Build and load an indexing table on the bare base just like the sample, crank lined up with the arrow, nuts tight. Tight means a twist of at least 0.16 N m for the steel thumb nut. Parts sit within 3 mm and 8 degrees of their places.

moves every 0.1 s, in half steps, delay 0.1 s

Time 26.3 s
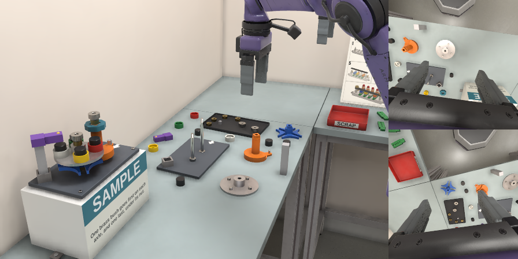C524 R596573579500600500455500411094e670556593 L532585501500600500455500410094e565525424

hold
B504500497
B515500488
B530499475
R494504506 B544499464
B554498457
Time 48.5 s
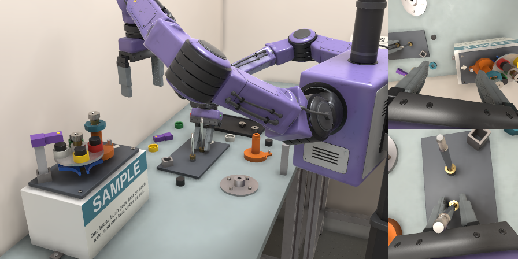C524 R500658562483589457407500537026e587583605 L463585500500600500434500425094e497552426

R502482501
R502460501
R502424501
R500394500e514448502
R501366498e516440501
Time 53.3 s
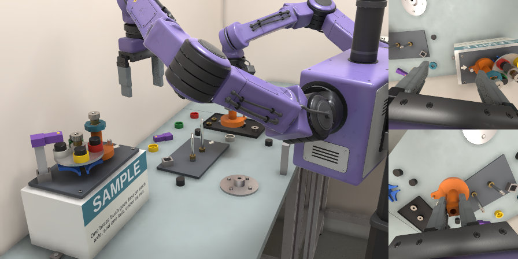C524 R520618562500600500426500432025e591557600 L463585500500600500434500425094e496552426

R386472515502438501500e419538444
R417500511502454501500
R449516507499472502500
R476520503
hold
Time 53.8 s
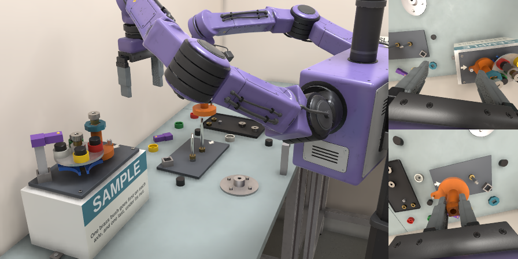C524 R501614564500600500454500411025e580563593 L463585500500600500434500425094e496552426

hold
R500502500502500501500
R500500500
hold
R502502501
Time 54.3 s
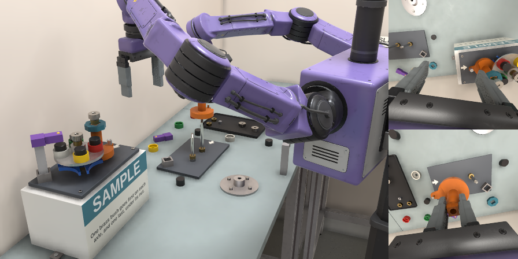C524 R501616564499600500455500411025e580564593 L463585500500600500434500425094e496552426

R501506503
R499510502501500498500
R500512500
R500512500
R500512500
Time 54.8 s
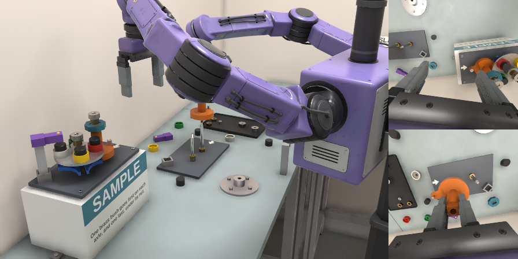C524 R500617564500600501455501411025e579564592 L463585500500600500434500425094e496552426

R500512500
R502512501
R500514500
R500514500
R500514500
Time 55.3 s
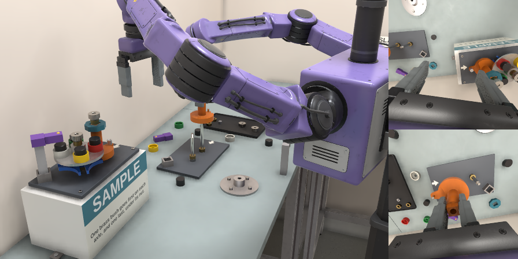C524 R500620564500600501455501411025e579565593 L463585500500600500434500425094e496552426

R502512501
R502512501
R502512501
R501510498
R500508500
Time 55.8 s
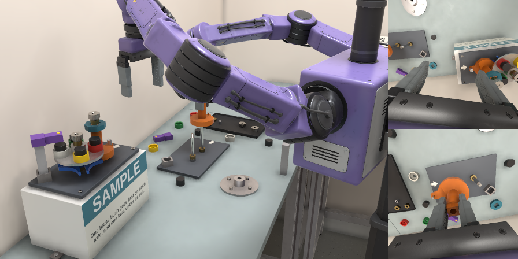C524 R501623564500600501455501411025e579566593 L463585500500600500434500425094e496552426

hold
hold
hold
R500514500e502518507
R500530500497500501500e498522508
R500546500e499528510
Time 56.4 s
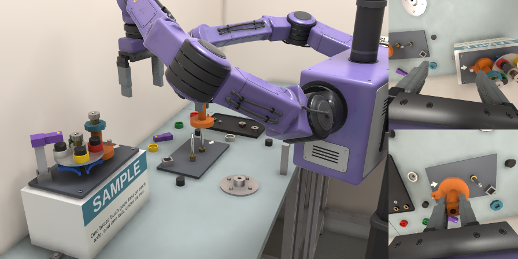C524 R501624564500600501455501411025e579568594 L463585500500600500434500425094e496552426

R502554501e499528510
R502558501e496528507
R502558501e496532507
R501558498
R501558498
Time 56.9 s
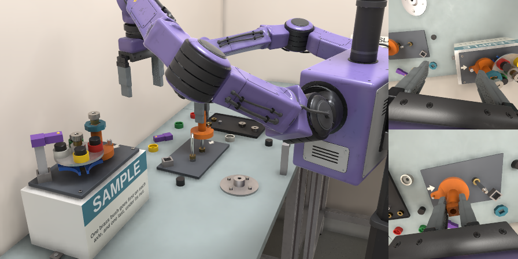C524 R501635564500600500455500411025e578574595 L463585500500600500434500425094e496552426

R500554500
R500548500
R500530500
R500516500
hold
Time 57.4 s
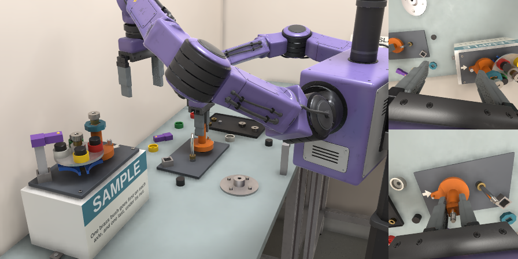C524 R500645564500600500455500411025e578578595 L463585500500600500434500425094e496552426

hold
hold
R501500498500502500510
hold
hold
R502500501500500500500
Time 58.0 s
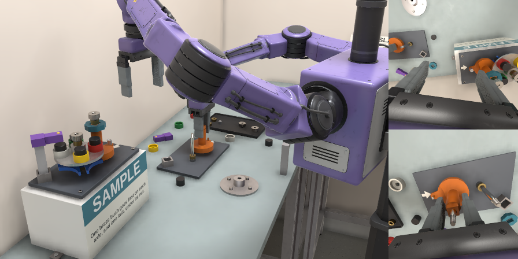C524 R500645564500600500454500411035e578578595 L463585500500600500434500425094e496552426

R502490501
R501472503
R500444500e503478499
R500414500e506460496
R503402509500504500500e511456499
R510412528500510500500e519454506
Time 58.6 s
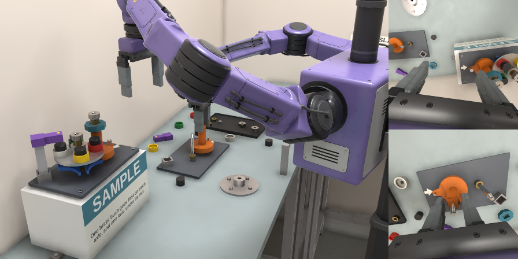C524 R501636564500600500454500411035e579572595 L463585500500600500434500425094e496552426

R519446559501522498500e530472523
R529488592500534500500e545490542
R538524622500546500491e553508555
R542546640500552500500e561514558
R546558648500556500500e560522555
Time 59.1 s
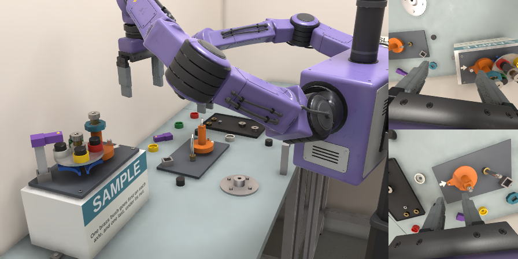C524 R505630579500600500438500422026e587570603 L463585500500600500434500425094e496552426

R548562648501558498500e560524549
R548564648500558500500e555530545
R548564648500558500500e550534540
R547564646500554500500
R543564632500550500500
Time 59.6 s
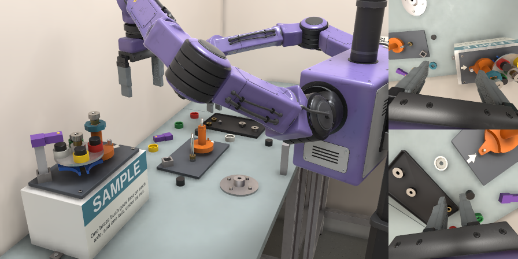C524 R514642609500600500412500452026e598576612 L463585500500600500434500425094e496552426

R533560604502538501500
R521556566502526501500
R510544533
hold
hold
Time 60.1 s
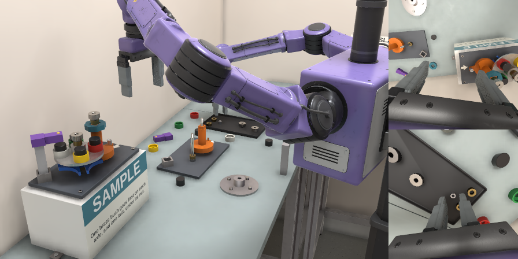C524 R519653625500600500404500472026e601580614 L463585500500600500434500425094e496552426

hold
hold
R500516500
R497532501501498498500e492522498
R499544502
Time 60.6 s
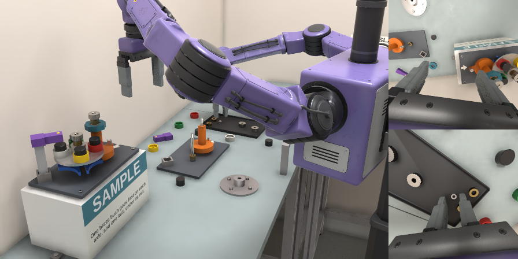C524 R519656626500600500404500472026e600581614 L463585500500600500434500425094e496552426

R500544500
R500532500500500500500
hold
hold
R500502500500500500474
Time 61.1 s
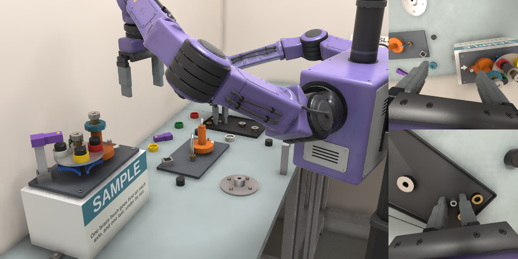C524 R519662626501600500404501472026e599585613 L463585500500600500434500425094e496552426

hold
hold
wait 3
R501482498499500502500
R499464491
R492442468
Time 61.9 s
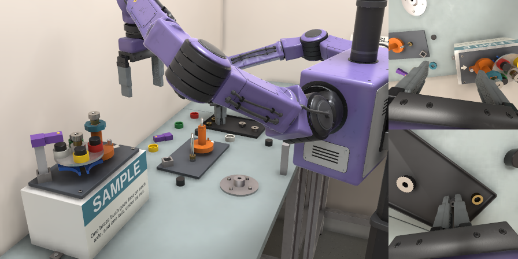C524 R519661625500600500404500471010e600584614 L463585500500600500434500425094e496552426

R483430436500502500500e496464494
R474428401500504500500e485458487
R467432376e475456479
R464436360500504500500e463454471
R462438353498504499500e456454462
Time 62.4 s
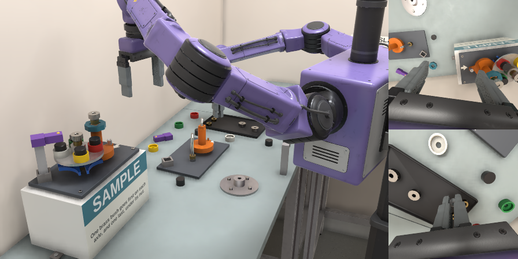C524 R515648610499600500404500473010e597575611 L463585500500600500434500425094e496552426

R462440353498504499500e451456457
R465446358498504499500e450460452
R468466374500504500500e452474455
R475494397
R483530431
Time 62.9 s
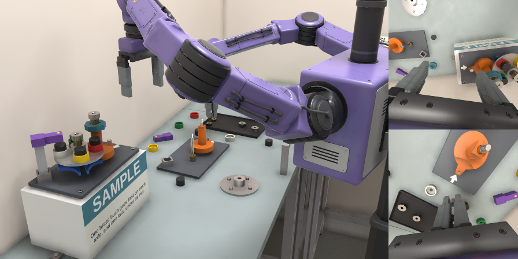C524 R508638582500600500403500476010e587568602 L463585500500600500434500425094e496552426

R491558463
R496568486
R499560496
R501538498
R500520500
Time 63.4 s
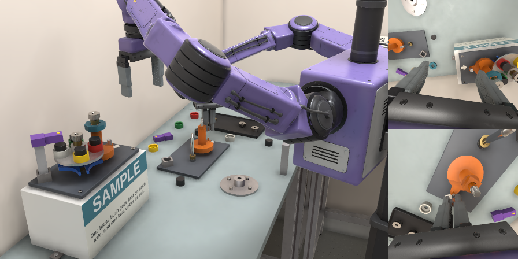C524 R506648575500600500403500476010e583572600 L463585500500600500434500425094e496552426

hold
R500502500
hold
hold
R500502500e499508502
R501506498498502499500
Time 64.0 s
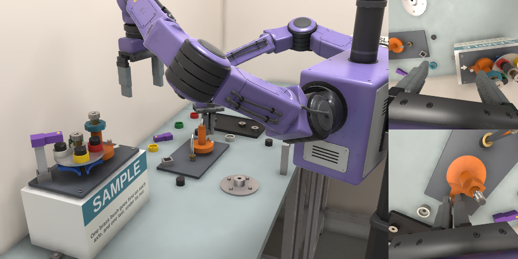C524 R506650575500600500403500476010e583573600 L463585500500600500434500425094e496552426

R501512498
R500514500
R500516500
R500516500
R500516500
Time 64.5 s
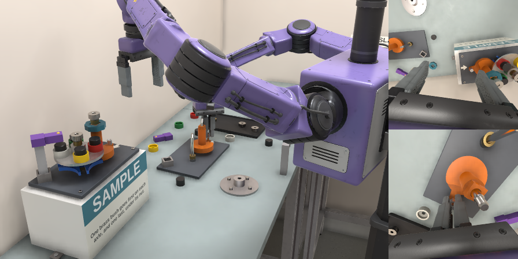C524 R506652575500600499403500477010e583575600 L463585500500600500434500425094e496552426

R500514500
R500514500
R500514500
R500512500
hold
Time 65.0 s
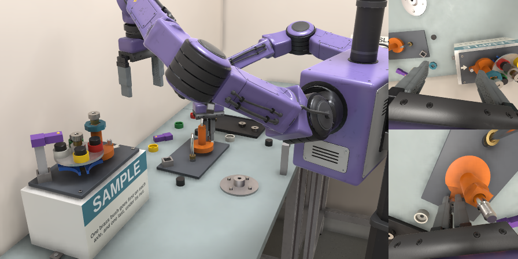C524 R506655575500600499403500477010e582576600 L463585500500600500434500425094e496552426

hold
hold
hold
R502500501500500500510
R502500501500500500508
hold
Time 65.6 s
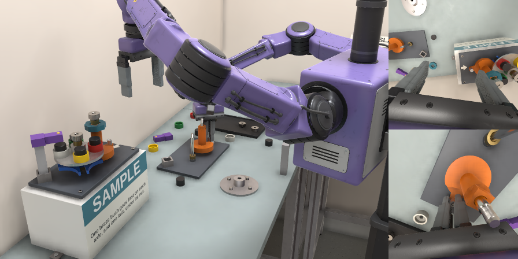C524 R506656575500600499403500477020e582576600 L463585500500600500434500425094e496552426

R500500500
R500490500
R500474500e502490501
R501444498e508478502
R501412498e511460499
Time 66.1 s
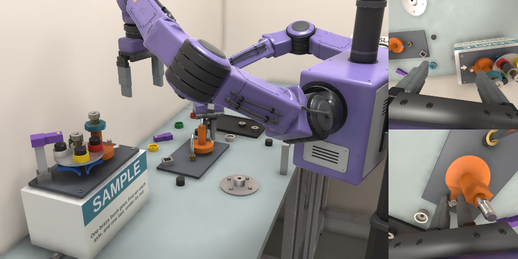C524 R506652575500600499403500477018e583575600 L463585500500600500434500425094e496552426

R508392502e520448502
R523390507e531442508
R551414517e553448526
R589454531e579462547
R620490544501502498523e606478562
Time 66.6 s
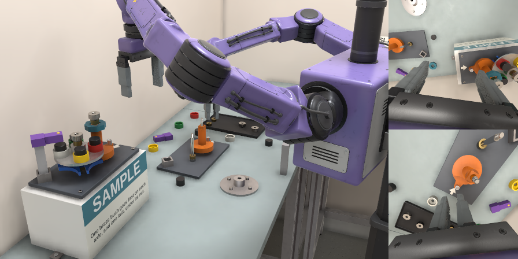C524 R512634577499600500403499477018e591565604 L463585500500600500434500425094e496552426

R643512553e627492569
R653522554e639500564
R655526553e648508557
R657528554501502498500e653520546
R657528554e660528533
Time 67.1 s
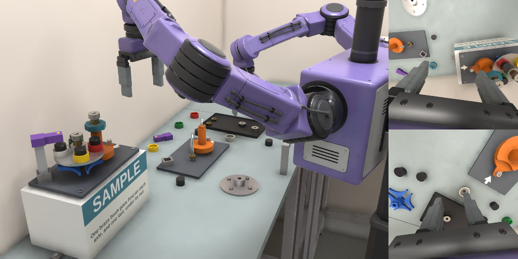C524 R541637588499600500402499478041e618564617 L463585500500600500434500425094e496552426

R657528554e666538521
R657528554e673548506
R650530549e667560492
R637534545499502497500
R609538534
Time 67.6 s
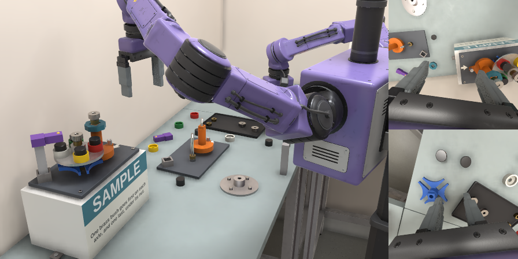C524 R571643599499600500402499479041e652574618 L463585500500600500434500425094e496552426

R571542521
R537538510
R515526505
hold
hold
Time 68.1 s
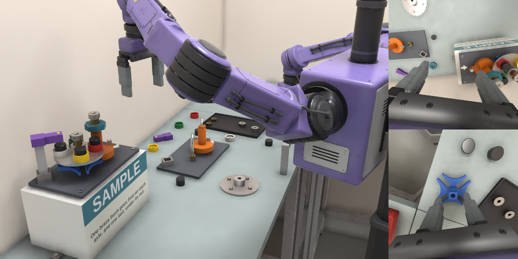C524 R580649602500600500402500480041e661580616 L463585500500600500434500425094e496552426

hold
hold
R500514500
R501530498
R501546498
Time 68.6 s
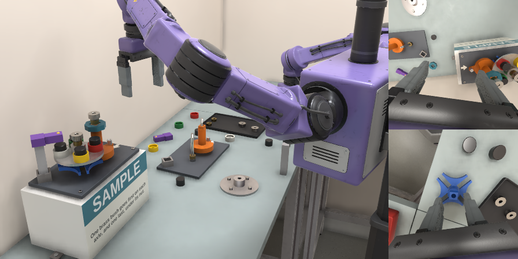C524 R580652602500600500402500480041e661580616 L463585500500600500434500425094e496552426

R500554500502500501500
R500552500
R500546500
R500530500
hold
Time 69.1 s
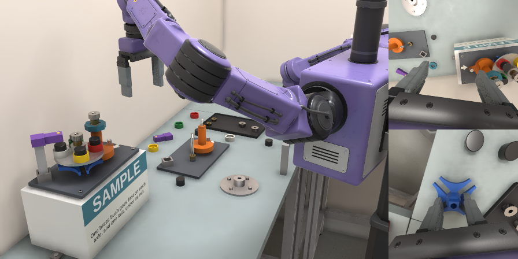C524 R580660602500600501402500480041e659582617 L463585500500600500434500425094e496552426

hold
R500502500500500500475
R500500500
hold
hold
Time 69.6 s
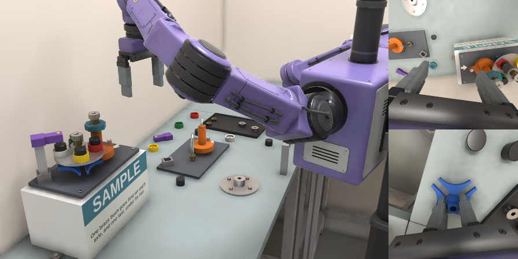C524 R580661602500600501402500480026e659582617 L463585500500600500434500425094e496552426

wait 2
R500484500
R500466500
R500442500
R501426498
R501428498
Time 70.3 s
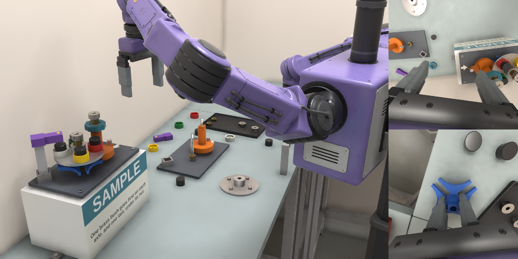C524 R580654602500600501402500480026e661580616 L463585500500600500434500425094e496552426

R500440500
R500464500
R500482500
hold
hold
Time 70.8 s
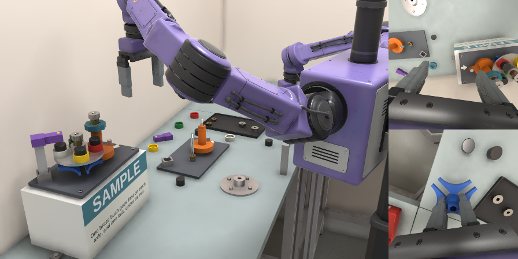C524 R580646602500600501402500480026e662579616 L463585500500600500434500425094e496552426

hold
B500500501
B500500508
B500500521
B500500536
L499500496 B500500550
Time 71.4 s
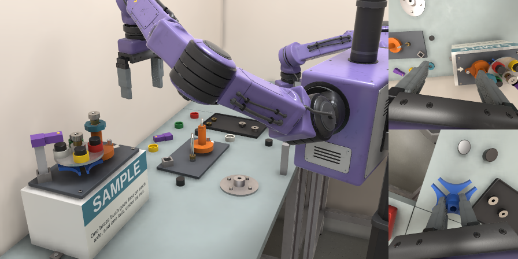C524 R574646600500600501403500474026e655579618 L463585492500600500438500421094e500552420

R497498497 B500500561
L499500496 B501500569
B501500573
L501500498 B501500575
B500500573
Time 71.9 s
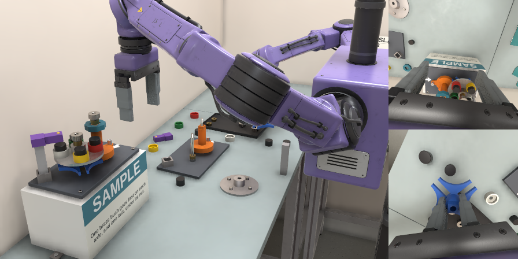C524 R547646589500600501413500451026e621578627 L467585456500600500460500408094e521552396

B500500567
B501500558
B501500547
L499500504 B501500535
R501500503 L499500504 B501500520
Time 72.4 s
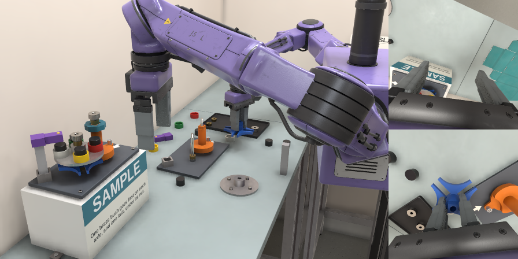C524 R529646575500600501424500435026e594578627 L477585429500600500479500402094e542552381

hold
R503500503 L499500504
hold
hold
hold
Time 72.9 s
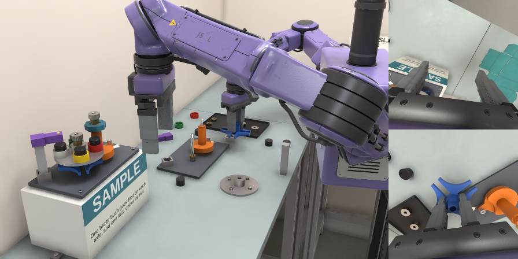C524 R528646575500600501425500434026e593579627 L478585428500600500480500402094e543552381

hold
R494486494500496500500
R485472489500492500500
R469446479500484500500
R456426469500478500500
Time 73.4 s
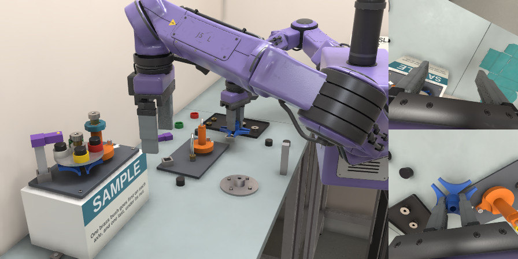C524 R527642573500600501428500431026e590576626 L478585428500600500480500402094e543552381

R439410455500468500500
R422406443500460500500
R404418433500452500500e397436447
R393436423498446499500e386452437
R386460416498442499500e382470430
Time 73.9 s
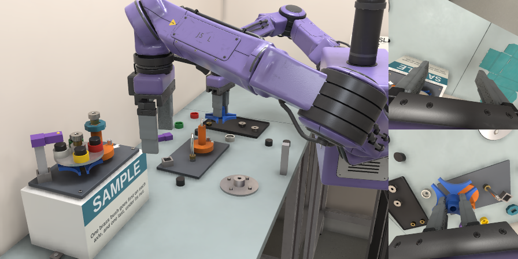C524 R511626562500600501449501414026e573563618 L478585428500600500480500402094e543552381

R389482415497442501500e385488427
R407510430497450501500e405506437
R429534447499462502500e428524455
R457548469499478502500e454524472
R477546486e475522487
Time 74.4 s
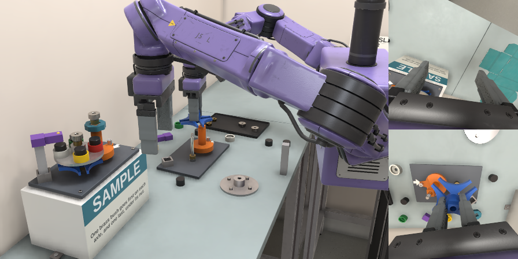C524 R494627549501600501478501402026e554564606 L478585428500600500480500402094e543552381

R492534498499496502500e490516499
hold
hold
hold
hold
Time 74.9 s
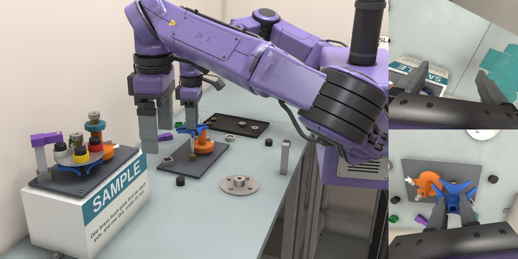C524 R493631548500600500480500402026e553566606 L478585428500600500480500402094e543552380

R500500500
R500502500
R500506500
R500512500
R500514500
R500514500
R500514500
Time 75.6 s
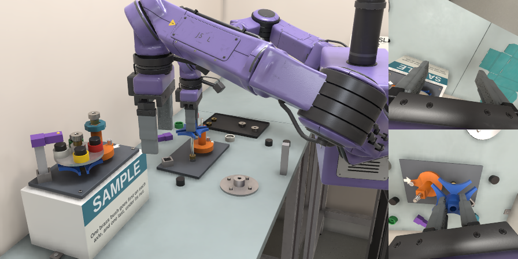C524 R492634548500600500480500402026e553567606 L478585428500600500480500402094e543552380

R500514500
R500514500
R500514500
R500514500
R500516500
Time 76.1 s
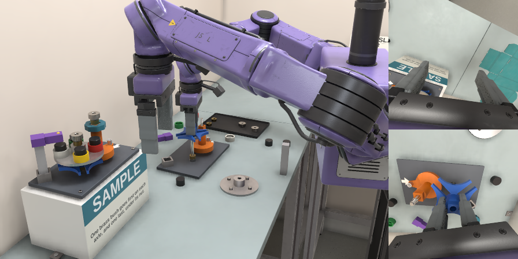C524 R492636548500600500480500402026e552568606 L478585428500600500480500402094e543552380

R502516501
R502516501
R500514500
R500514500
R500514500
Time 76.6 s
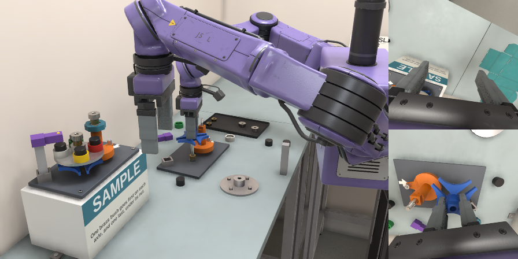C524 R492640548500600500480500402026e552569606 L478585428500600500480500402094e543552380

R500514500
R500514500e499514504
R500514500
R500516500
R500516500
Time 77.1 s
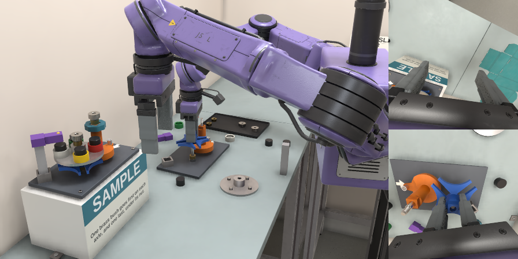C524 R492643548500600500480500402026e551571606 L478585428500600500480500402094e543552380

R500514500
R500514500
R500514500
R500516500
R500516500
